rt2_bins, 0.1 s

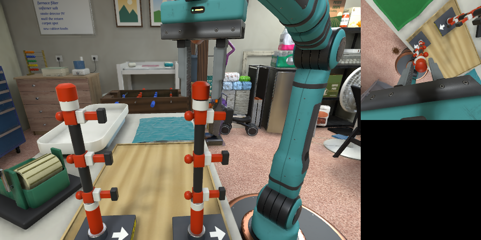R 480 227 357, 0 0 -100, 82 -57 0, 39. Camera 572 512 417, -19 -92 -35, -98 20 -1

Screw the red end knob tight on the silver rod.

0 128 128 129 128 129 168 165
